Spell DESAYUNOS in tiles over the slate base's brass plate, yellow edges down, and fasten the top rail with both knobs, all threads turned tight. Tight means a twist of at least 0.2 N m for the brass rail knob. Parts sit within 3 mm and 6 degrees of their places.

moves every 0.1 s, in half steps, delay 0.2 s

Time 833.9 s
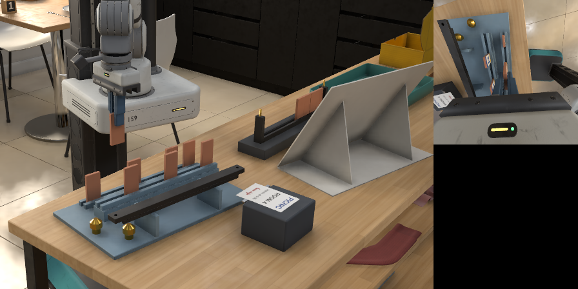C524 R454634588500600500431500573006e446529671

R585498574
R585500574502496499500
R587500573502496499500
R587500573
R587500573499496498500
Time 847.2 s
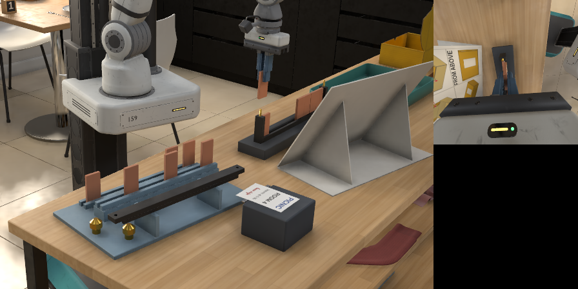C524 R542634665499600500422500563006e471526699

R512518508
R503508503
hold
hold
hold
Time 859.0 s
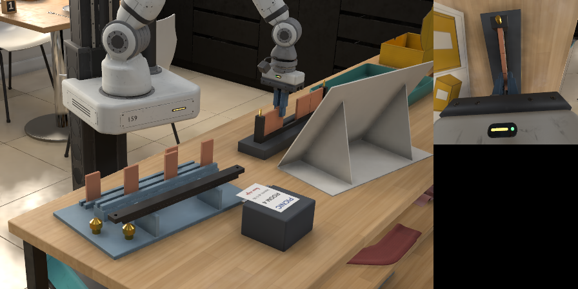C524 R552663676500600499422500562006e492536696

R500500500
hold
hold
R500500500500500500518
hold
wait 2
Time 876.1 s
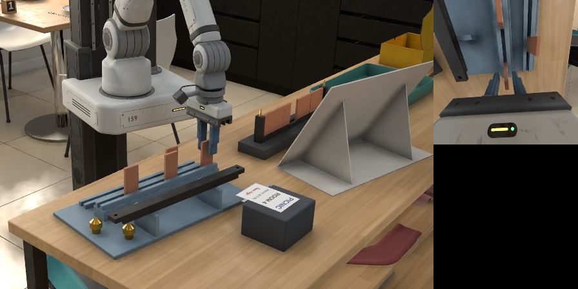C524 R502663611500600500431500573027e469536666

hold
hold
hold
hold
hold
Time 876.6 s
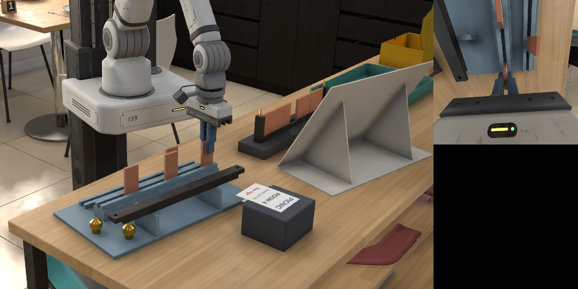C524 R502663611500600500431500573006e469536666

hold
R500486500
R500472500
R498450501
R498436501
R500418500
R503410501
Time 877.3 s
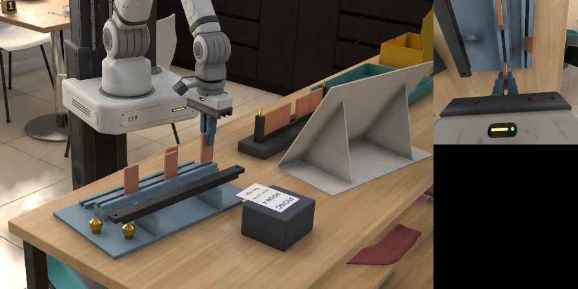C524 R502654611500600500431500573006e466533671

R509410512
R520420529
R543446554500498500500
R560470575500496500500
R569490589500494500500
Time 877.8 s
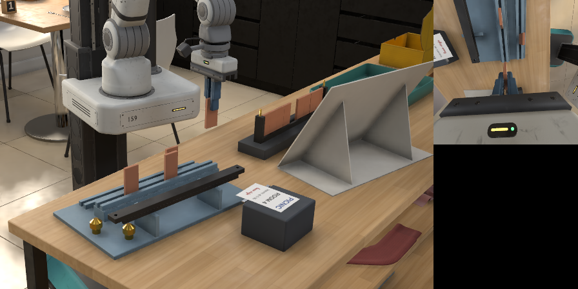C524 R506634617500600500431500572006e461526683

R573496592
R573500592502496499500
R573500592502494499500
R573500592501494497500
R573500594501494497500
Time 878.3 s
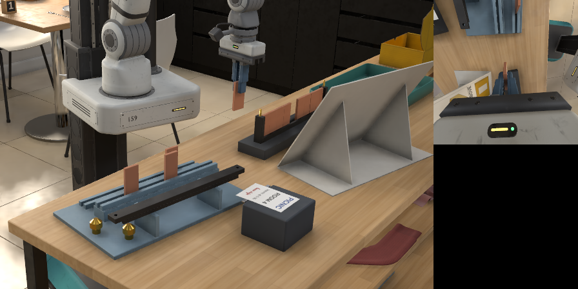C524 R524633640499600500428500569006e464525692

R573500594
R574502591500496500500
R574500591500494500500
R575500593502494499500
R573502594502494499500
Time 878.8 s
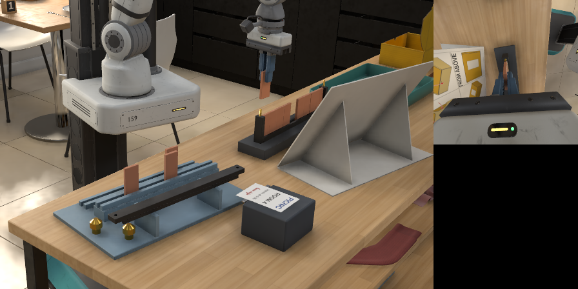C524 R543632664499600499425500566006e470525699

R573506592502494499500
R570514586501494497500
R564522576501496497500
R545528553
R524528529
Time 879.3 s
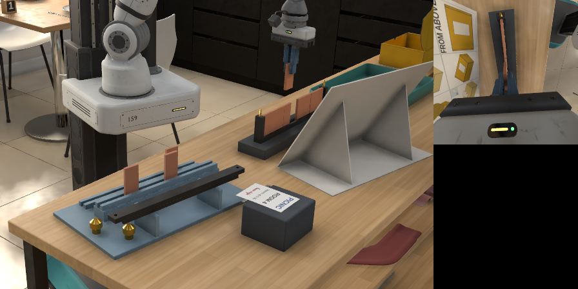C524 R561635687500600500422500562006e481529704

R508518510
R501508502500500500500
hold
hold
R500498500
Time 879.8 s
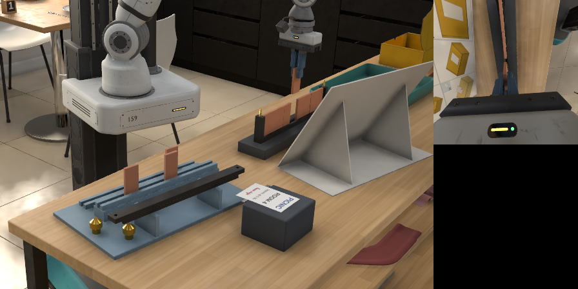C524 R564639691500600500422500562006e485531705

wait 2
R500500500
R500502500
R498510501
R498520501
R498524501
R498520501
R498516501
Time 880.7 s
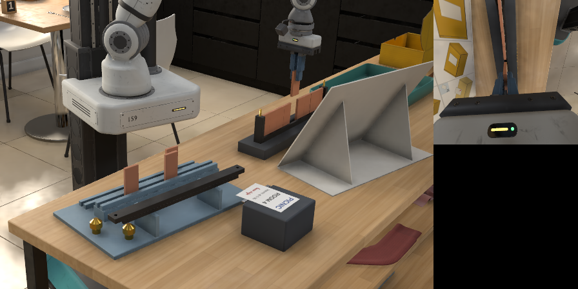C524 R563642691500600500422500562006e487531704

R500516500
R500514500
R500512500
hold
R500502500
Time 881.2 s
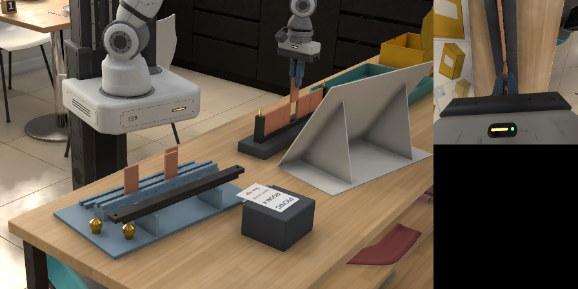C524 R563646691500600500422500562006e488532704

hold
hold
R500516500
R500534500
R500550500
R500552500
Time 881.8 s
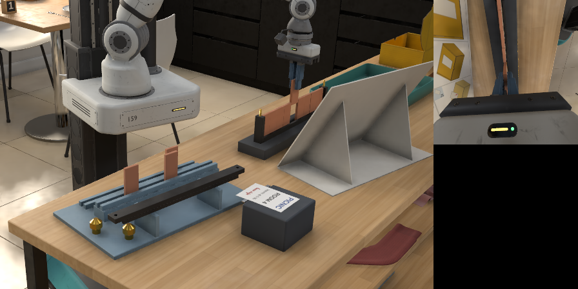C524 R563650691500600500422500562006e490534704

R500546500
R500536500
R500526500
R498520501
R500518500
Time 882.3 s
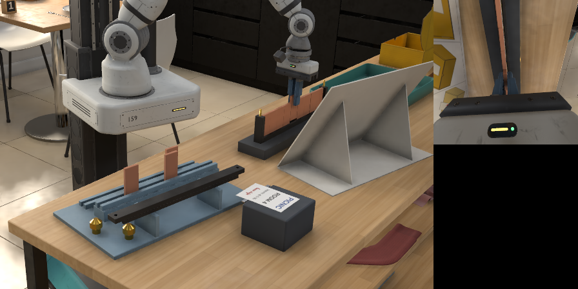C524 R563661691500600500422500562006e496537703

R500516500
R500510500
hold
hold
R500500500500500500518
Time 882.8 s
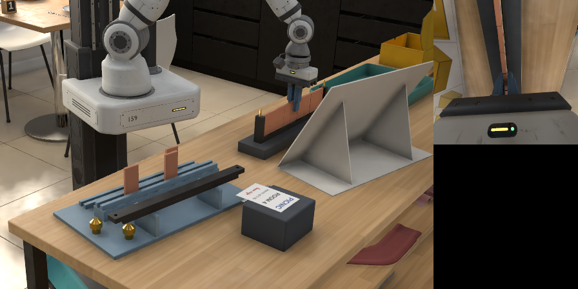C524 R563664691500600500422500562006e498539702

hold
hold
hold
hold
hold
hold
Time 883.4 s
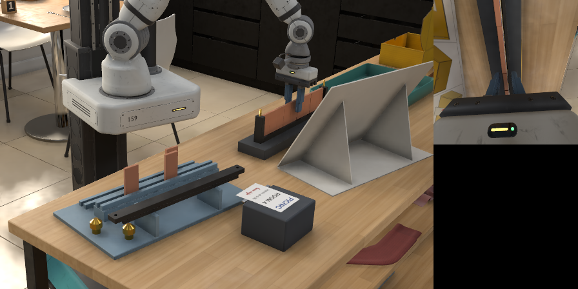C524 R563664691500600500422500562024e498539702

hold
R500482500
R500460500
R497434497
R492422490500500500522
R478430466
R463448439500502500500
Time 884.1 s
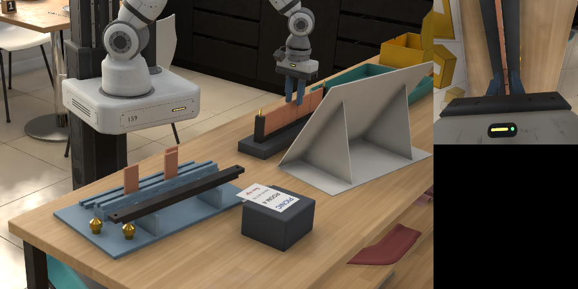C524 R563655690500600500422500562024e491534703

R451472418
R445486410501504502500
R441496405
R441500403498504501500
R441500403
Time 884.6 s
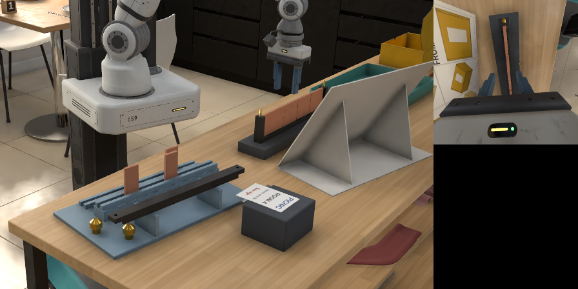C524 R552645673500600500423500564046e481530697

R441498405500504500500
R441500405
R442500402
R441500405498504501500
R441500405
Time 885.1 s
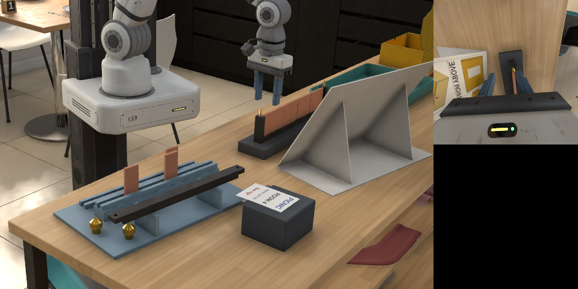C524 R537645648501600501424500565046e475529688

R441500405498504501500
R442500402
R442500402499504503500
R442500402
R443498404500504500500
